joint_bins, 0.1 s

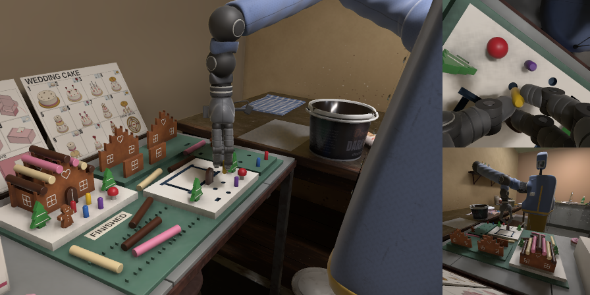R joints 111 38 -115 124 -69 13 43, 598 -145 97, -10 5 -99, -66 74 10, 0, tips 0 -12 176, 15 13 178, -15 5 176. Torso joints 620. Camera 12 620 503, 57 -74 -36, -78 -62 4

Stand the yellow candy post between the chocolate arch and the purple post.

128 127 125 128 131 126 128 0 128 128 128 128 128 128 128 128 128 128
